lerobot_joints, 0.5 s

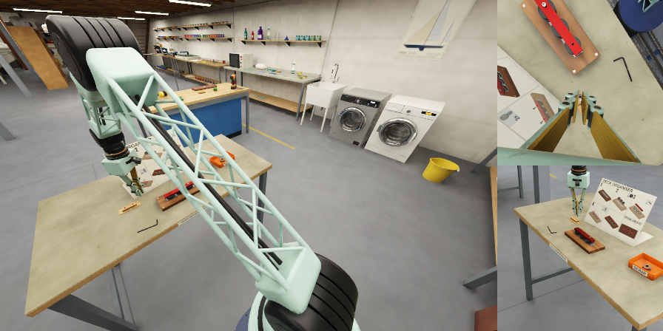R joints -11 50 84 1 46 -34, 909 174 105, 0 1 -100, -70 71 0, 8. Torso joints 166. Base. Camera 45 152 769, 59 -53 -61, -67 -74 0
{"j1.pos": -11.0, "j2.pos": 49.9, "j3.pos": 84.2, "j4.pos": 0.5, "j5.pos": 45.9, "j6.pos": -34.0, "grip.pos": 4, "t1.pos": 166.0, "forward.pos": 0.0, "left.pos": 0.0, "turn_left.pos": 0.0}

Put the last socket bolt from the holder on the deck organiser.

{"j1.pos": -8.3, "j2.pos": 47.7, "j3.pos": 89.7, "j4.pos": 0.4, "j5.pos": 42.8, "j6.pos": -78.9, "grip.pos": 0, "t1.pos": 166.0, "forward.pos": 0.0, "left.pos": 0.1, "turn_left.pos": 0.0}
